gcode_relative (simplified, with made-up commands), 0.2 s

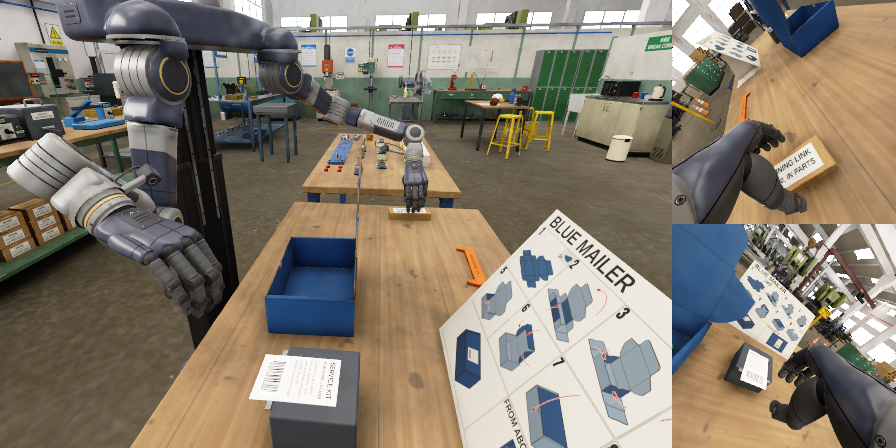R 378 -440 993, 32 0 -95, 94 13 32, 35, tips 15 22 124, 21 72 125, 5 72 125, -13 72 122, -27 74 109. L 446 400 852, -1 -1 -100, -39 92 -1, 85, tips 15 3 125, 21 -97 125, 4 -96 125, -13 -97 122, -27 -94 107. Base. Camera 702 -684 1262, -40 82 -41, 90 44 0

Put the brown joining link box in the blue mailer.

T1 G91 G1 X-0.3 Y0.0 Z0.1 A0.0 B0.0 C0.0 S34.6
T2 G91 G1 X2.8 Y1.2 Z-13.8
